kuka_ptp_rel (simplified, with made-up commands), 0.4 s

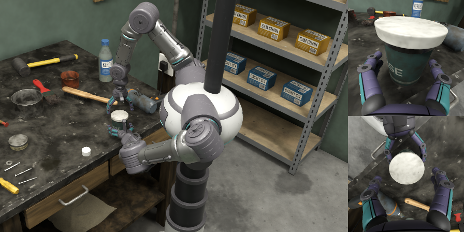R joints 142 11 -14 126 1 -15 -32, 261 -259 113, 0 1 -100, 97 22 0, 80, tips 0 -46 96, 8 45 97, -8 45 97. L joints 55 -16 61 63 122 -27 -139, 262 -252 35, 32 -92 -21, -95 -33 0, 74, tips 0 43 96, 8 -42 97, -8 -42 97. Torso joints 322. Camera 210 1005 990, -10 -81 -58, -99 6 8

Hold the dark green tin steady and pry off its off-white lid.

R: PTP_REL {A1 -0.56, A2 -0.51, A3 0.28, A4 0.13, A5 0.20, A6 0.85, A7 0.36}
R: GRIP(81.5)
L: PTP_REL {A1 -0.14, A2 -0.44, A3 0.06, A4 -0.87, A5 -0.55, A6 0.34, A7 0.66}
L: GRIP(76.1)
L: SET_thumb({thumb_x 0.0, thumb_y -1.6, thumb_z 0.0})
L: SET_index({index_x 0.0, index_y 1.0, index_z 0.2})
L: SET_middle({middle_x 0.0, middle_y 1.0, middle_z 0.2})
